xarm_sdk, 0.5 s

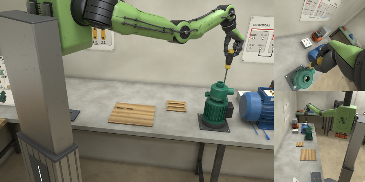R 696 -448 385, -12 3 -99, 81 -58 -12, 23, tips 16 28 124, 24 64 125, 5 67 125, -10 40 61. Base. Camera -530 -760 767, 72 52 -46, 60 -80 2
arm.set_servo_cartesian([695.9, -447.5, 384.6, -173.4, 2.3, 54.5])
arm.set_gripper_position(204)
arm.move_thumb(16.0, 27.6, 124.3)
arm.move_index(23.9, 64.4, 124.8)
arm.move_middle(5.4, 67.0, 124.6)
arm.move_ring(-10.3, 40.0, 60.6)
base.move(0.0, 0.0, 0.0)

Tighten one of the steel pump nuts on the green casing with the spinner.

arm.set_servo_cartesian([693.5, -449.1, 382.9, -173.4, -26.4, 9.9])
arm.set_gripper_position(72)
arm.move_thumb(15.9, 47.6, 118.3)
arm.move_index(22.8, 56.8, 122.5)
arm.move_middle(5.4, 56.5, 122.0)
arm.move_ring(-10.3, 41.3, 56.9)
